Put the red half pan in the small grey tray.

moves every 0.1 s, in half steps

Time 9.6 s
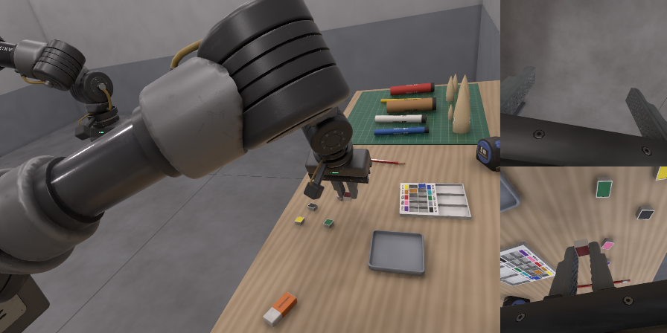C527 R532602399520590538412500547015e502514320 L401580441500600500410500544110e341488440

R542506395
R542514395e501548402
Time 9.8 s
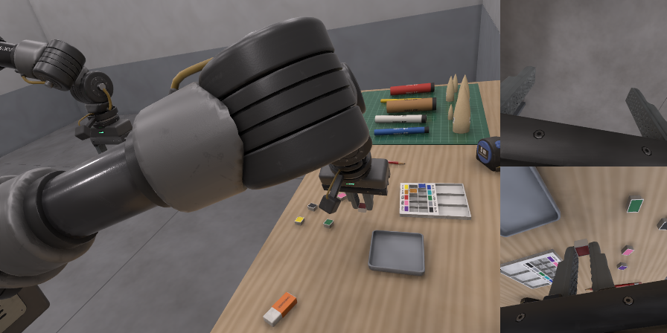C527 R537603387520591538412500547015e503517309 L401580441500600500410500544110e341488440

R541518400e499560411
R536526411
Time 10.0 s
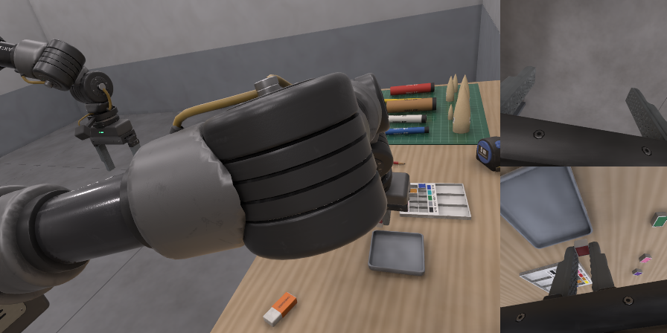C527 R541605377519590538412499547015e503524299 L401580441500600500410500544110e341488440

R530532430
R519534455
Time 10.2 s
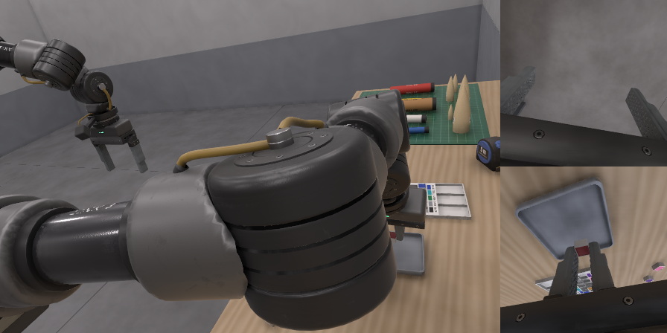C527 R543609370519591538412499547015e502530292 L401580441500600500410500544110e341488440

R510532477
R504524490
